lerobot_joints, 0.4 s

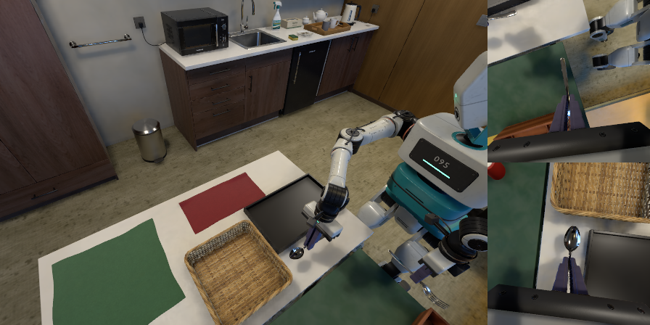R joints 91 0 -90 44 -93 84 -145, 623 -19 847, 12 5 -99, 15 -99 -3, 6. L joints 125 49 -118 113 -70 82 -33, 410 225 913, 0 0 -100, -100 0 0, 6. Torso joints 270. Base. Camera 1034 256 1651, -32 -65 -69, -91 41 3
{"right_j1.pos": 90.8, "right_j2.pos": 0.2, "right_j3.pos": -89.5, "right_j4.pos": 43.5, "right_j5.pos": -92.5, "right_j6.pos": 84.1, "right_j7.pos": -145.1, "right_grip.pos": 5, "left_j1.pos": 124.7, "left_j2.pos": 49.3, "left_j3.pos": -117.8, "left_j4.pos": 113.2, "left_j5.pos": -69.6, "left_j6.pos": 81.5, "left_j7.pos": -32.9, "left_grip.pos": 5, "t1.pos": 269.9, "forward.pos": 0.0, "left.pos": 0.0, "turn_left.pos": 0.0}

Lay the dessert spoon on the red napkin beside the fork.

{"right_j1.pos": 96.4, "right_j2.pos": 8.1, "right_j3.pos": -88.3, "right_j4.pos": 58.9, "right_j5.pos": -91.0, "right_j6.pos": 90.5, "right_j7.pos": -123.7, "right_grip.pos": 0, "left_j1.pos": 124.7, "left_j2.pos": 49.3, "left_j3.pos": -117.8, "left_j4.pos": 113.2, "left_j5.pos": -69.7, "left_j6.pos": 81.5, "left_j7.pos": -32.9, "left_grip.pos": 0, "t1.pos": 269.9, "forward.pos": 0.0, "left.pos": 0.0, "turn_left.pos": 0.0}
